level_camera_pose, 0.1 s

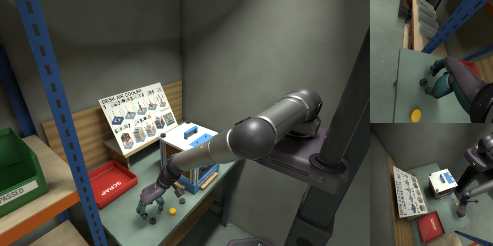R -123 679 533, 0 100 1, -93 1 -35, 36, tips 15 21 124, 24 73 125, 6 73 125, -10 40 66, -22 39 59. Base. Camera 735, 0 46 89, 100 -1 0
R469670383500600501407501465036t500500500i500500500m500500500r500500500l500500500 B500500500

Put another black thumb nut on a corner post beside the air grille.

R469671383500600500407500464037t500499500
